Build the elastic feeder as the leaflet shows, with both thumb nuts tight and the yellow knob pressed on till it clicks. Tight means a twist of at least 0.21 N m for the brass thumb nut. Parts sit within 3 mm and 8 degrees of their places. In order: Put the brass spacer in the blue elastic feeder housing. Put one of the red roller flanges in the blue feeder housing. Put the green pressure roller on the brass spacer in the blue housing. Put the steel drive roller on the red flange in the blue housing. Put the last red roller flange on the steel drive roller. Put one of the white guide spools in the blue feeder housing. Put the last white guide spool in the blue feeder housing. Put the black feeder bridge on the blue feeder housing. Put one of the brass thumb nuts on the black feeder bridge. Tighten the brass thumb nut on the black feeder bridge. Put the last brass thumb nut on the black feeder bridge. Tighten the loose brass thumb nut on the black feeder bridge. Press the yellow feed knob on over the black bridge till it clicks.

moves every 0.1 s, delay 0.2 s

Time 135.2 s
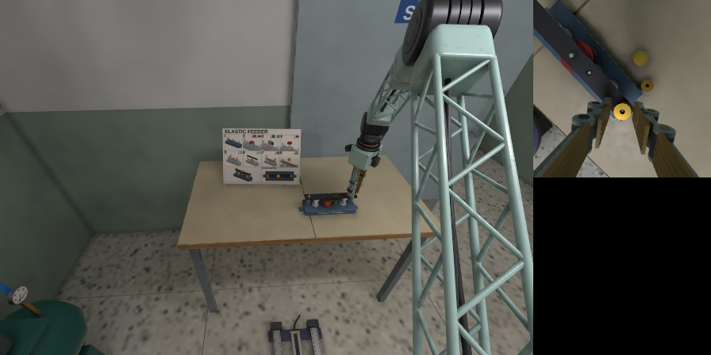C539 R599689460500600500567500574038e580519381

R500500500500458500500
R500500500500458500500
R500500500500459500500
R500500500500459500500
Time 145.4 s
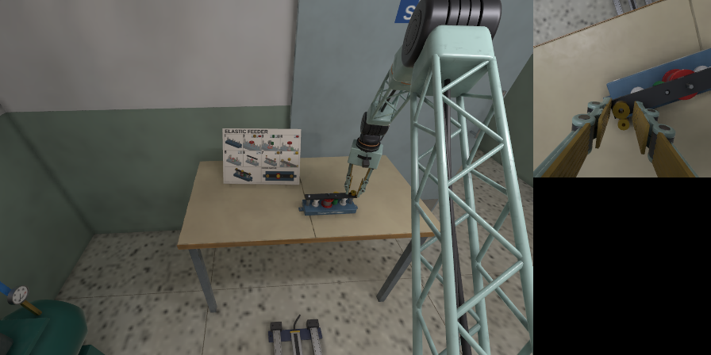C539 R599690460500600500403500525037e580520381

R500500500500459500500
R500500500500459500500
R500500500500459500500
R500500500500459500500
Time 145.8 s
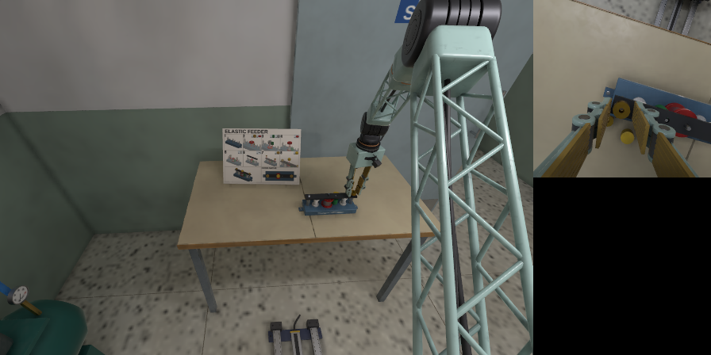C539 R599689460500600500406500465037e580520381

R500500500500459500500
R500500500500458500500
R500500500500458500500
R500500500500458500500
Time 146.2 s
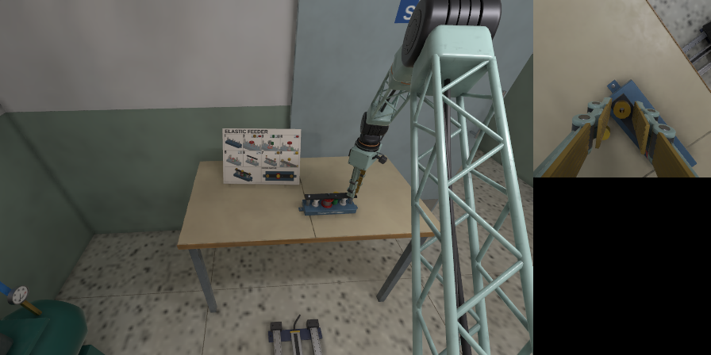C539 R599689460500600500437500422037e580520381

R500500500500459500500
R500500500500459500500
R500500500500459500500
R500500500500459500500
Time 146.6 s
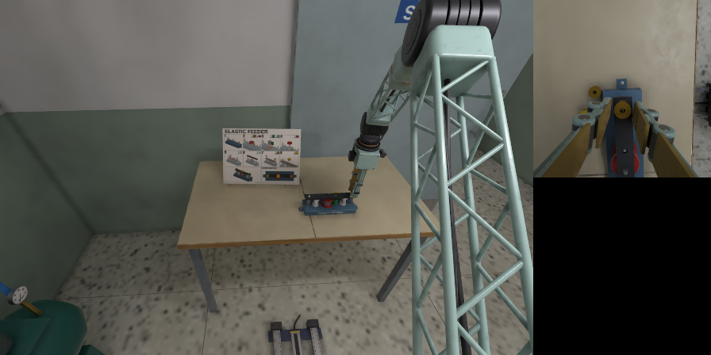C539 R599690460500600500502500400037e580520381

R500500500500458500500
R500500500500464500463
R500500500500481500500
hold
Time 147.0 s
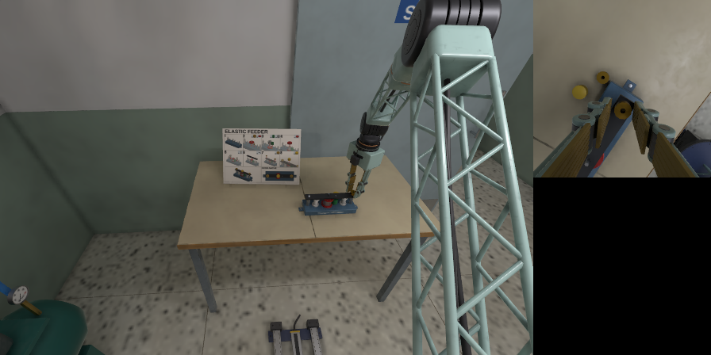C539 R599690460500600500553500415037e580520381

hold
hold
hold
hold
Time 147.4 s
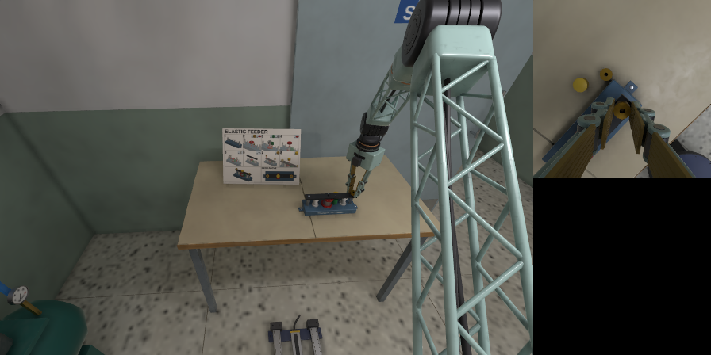C539 R599690460500600500561500421027e580520381

hold
R500500501500517500500
R500500501500534500500
R500500501500542500500
R499500501500543500500
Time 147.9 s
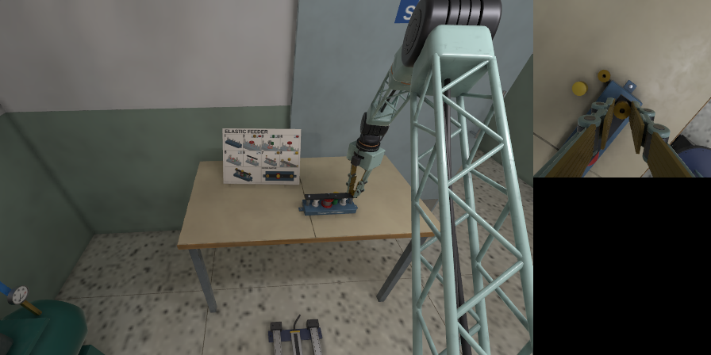C539 R599690460500600500548500412027e580520381

R499500501500543500500
R499500501500543500500
R500500500501542500500
R500500500501542500500
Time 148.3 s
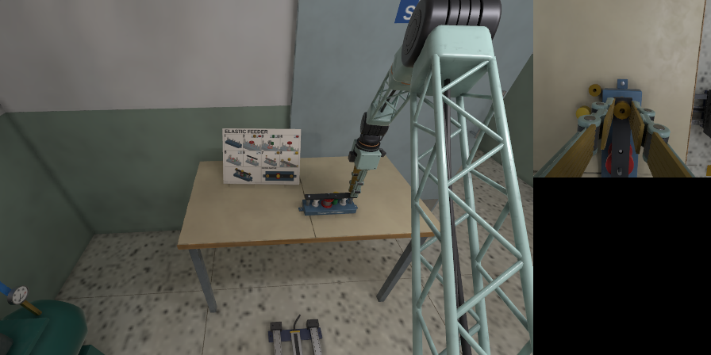C539 R599690460500600500488500401027e580520381

R500500500500543500500
R499500500500542500500
R499500500500542500500
R499500500500542500500
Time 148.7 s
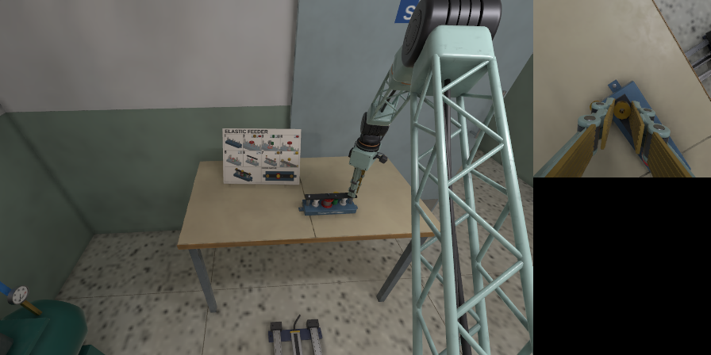C539 R599690460500600500432500427027e580520381

R499500500500542500500
R499500500500541500500
R499500500500541500500
R499500500500541500500
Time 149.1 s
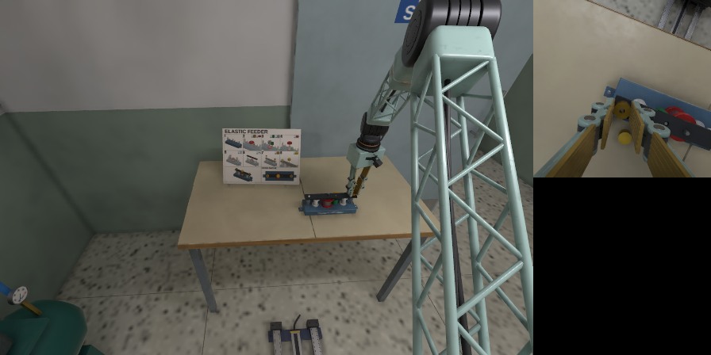C539 R599690460500600500402500480027e580520381

R499500500500542500500
R499500500500542500500
R499500500500542500500
R499500500500542499500
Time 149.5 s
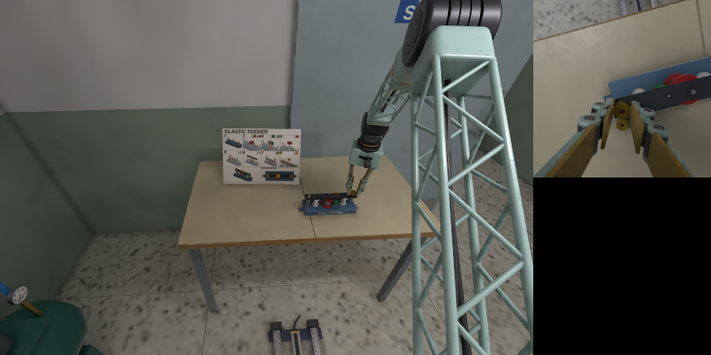C539 R599690460500600500408500540027e580520381

R499500500500542499500
R499500500500541500500
R499500500500541501500
R499500500500542501500
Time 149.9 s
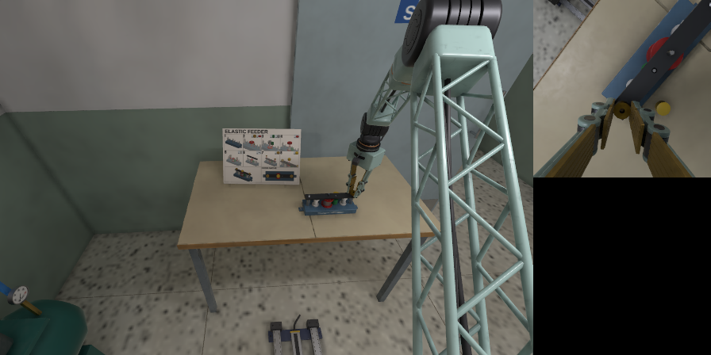C539 R600690460501600500455500589027e580520381

R498500500500539500500
R498500501500524500500
hold
R499500501500501501500
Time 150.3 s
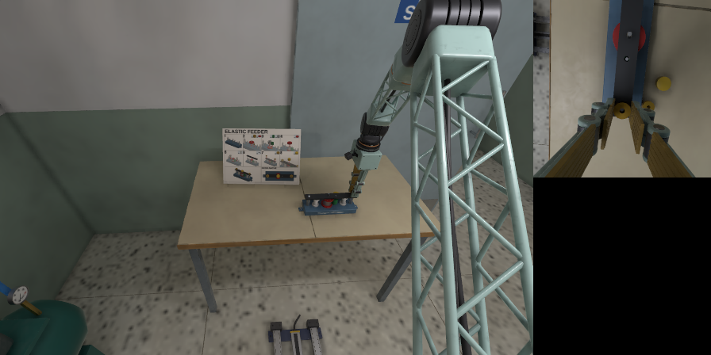C539 R599690460501600500504500600027e580520381

hold
hold
R499500501500507500500
R499500501500515500500
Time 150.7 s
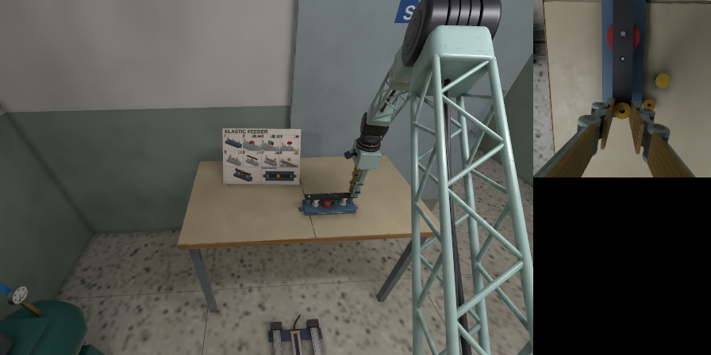C539 R600690460500600500507500600026e580520381

R498500501500518500500
R498500501500518500500
R499500501500519500500
R499500501501519501500
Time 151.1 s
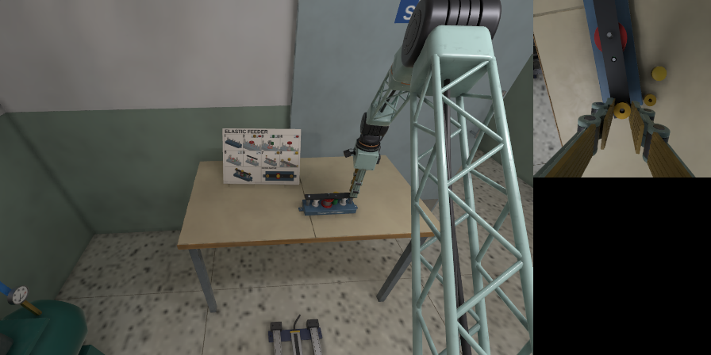C539 R599690460501600500531500595026e580520381

R499500501501519501500
R499500501500518501500
R499500501500514500500
R499500500500509500500
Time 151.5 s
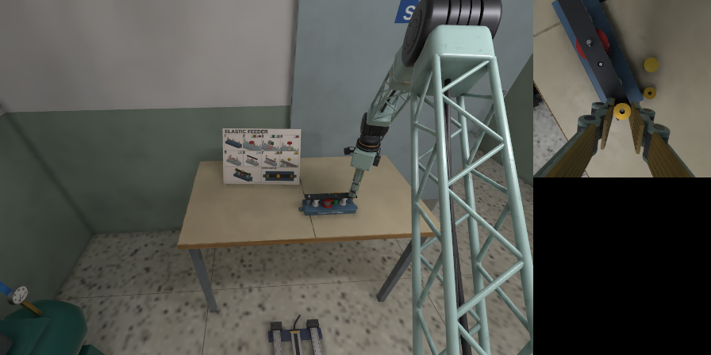C539 R599690460500600500553500585026e580520381

R499500500501507500500
R500500500500507500500
R500500500500507500500
R500500500500499500500
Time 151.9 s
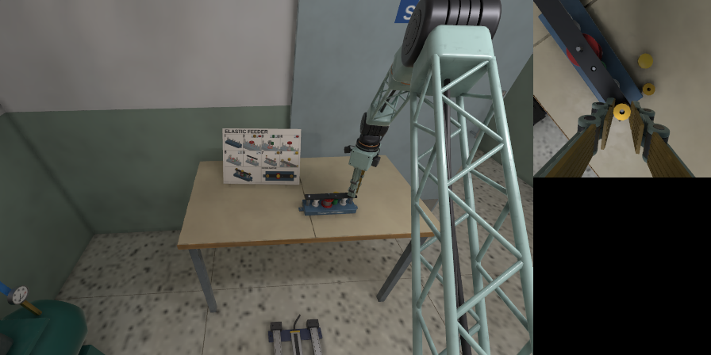C539 R599690460500600500564500577026e580520381

hold
hold
hold
hold
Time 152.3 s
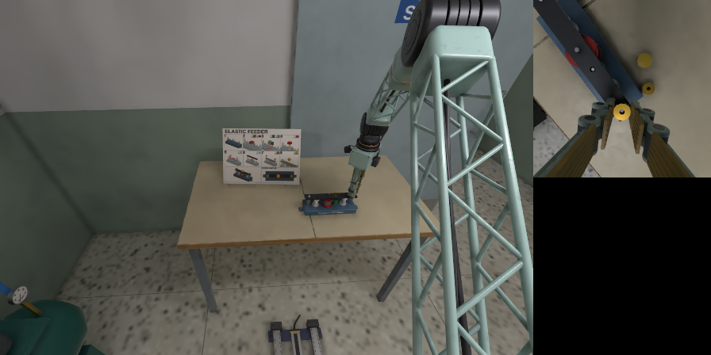C539 R599690460500600500564500577026e580520381

R500499500500511500500
R500499500500523501500
R500499499500530501500
R500499499500532500500
R500499499500532500500
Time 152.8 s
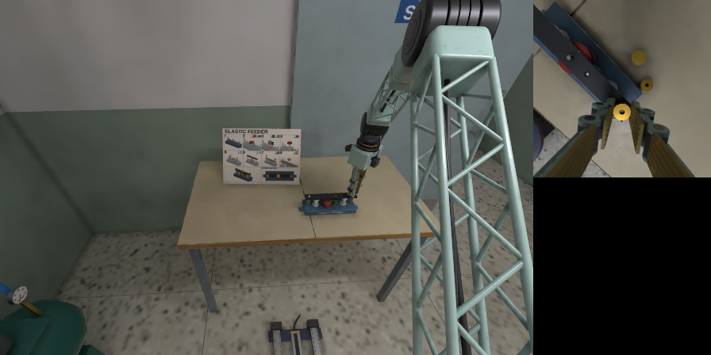C539 R599690460500600500578500562026e580520381

R499499500500530500515
R499499500500519500509
R499499500500508500500
hold
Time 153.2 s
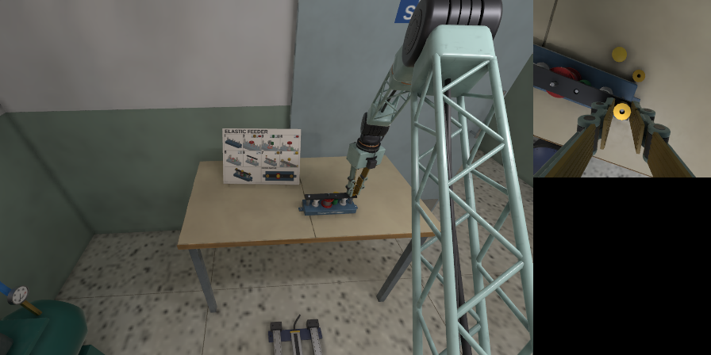C539 R599690460500600500597500525027e580520381

hold
hold
R500494500
R500487500500498500500
R501482502500489500500
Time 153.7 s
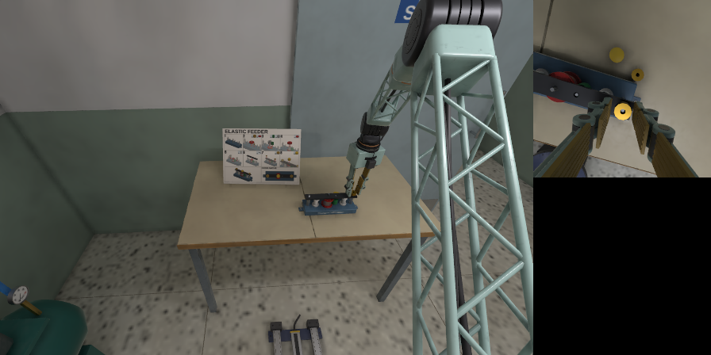C539 R599689460500600500598500522037e580519381

R501482505500479500503
R502489507499471500500
R501496507499467500500
R501501507500466500500
